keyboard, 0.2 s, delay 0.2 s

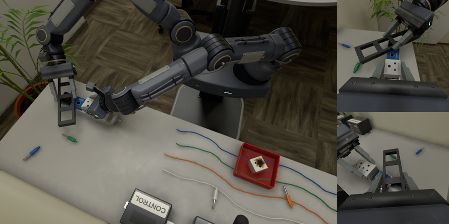R -395 716 472, 17 63 -76, -98 0 -21, 57. L -302 721 445, -75 58 32, 39 0 92, 44. Base. Camera 798, -1 87 49, 100 1 0

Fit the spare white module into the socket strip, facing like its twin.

R> x10 L> d1 f5 w1 x10
